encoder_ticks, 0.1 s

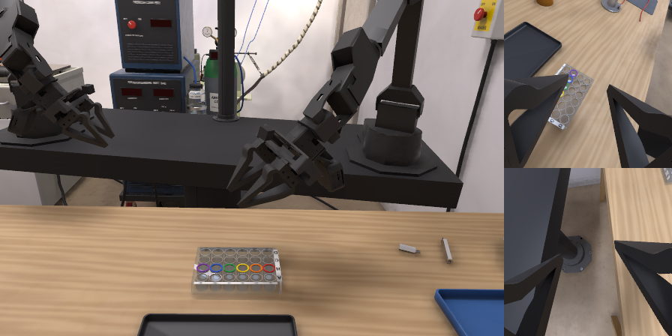R joints 36 4 121 50 49 76, 294 -150 123, -14 62 -77, 95 29 6, 66. L joints 28 17 109 67 28 91, 472 156 118, 34 -66 -67, -89 -46 1, 50. Camera 934 225 364, -91 -11 -40, -13 99 3
2462,2099,3424,2619,2607,2911,66,2362,2239,3290,2808,2365,3084,50

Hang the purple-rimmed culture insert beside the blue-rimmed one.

done
